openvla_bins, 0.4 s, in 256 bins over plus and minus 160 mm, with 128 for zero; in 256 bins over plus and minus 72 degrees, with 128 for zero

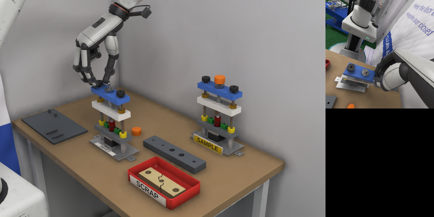R -191 -90 1220, 1 91 42, -89 20 -41, 17, tips 25 49 176, 35 85 178, 9 90 179, -14 61 79, -31 60 72. Base. Camera 651, -1 -91 -42

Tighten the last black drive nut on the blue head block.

128 128 127 127 128 128 40 128 124 128 128 131 128 128 131 128 128 128 128 128 128 128 128 128 128
